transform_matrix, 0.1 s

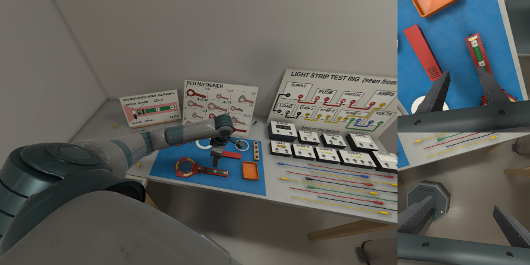R 449 -428 430, 0 0 -100, 0 -100 0, 128. L 508 182 56, 0 0 -100, -99 -16 0, 59. Base. Head 33 50. Camera 119 40 755, 54 35 -77, 55 -84 0
right matrix: 1.000 0.000 -0.002 0.449 0.000 -1.000 0.003 -0.428 -0.002 -0.003 -1.000 0.430; gripper: 0.128
left matrix: 0.160 -0.987 0.000 0.508 -0.987 -0.160 0.002 0.182 -0.002 0.000 -1.000 0.056; gripper: 0.059
base: 0.000 0.000 0.000
head: 0.580 0.872

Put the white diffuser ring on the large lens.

right matrix: 1.000 0.001 -0.001 0.449 0.001 -1.000 0.002 -0.427 -0.001 -0.002 -1.000 0.430
left matrix: -0.170 -0.985 -0.001 0.556 -0.985 0.170 0.003 0.250 -0.002 0.001 -1.000 0.058; gripper: 0.099
head: 0.578 0.872
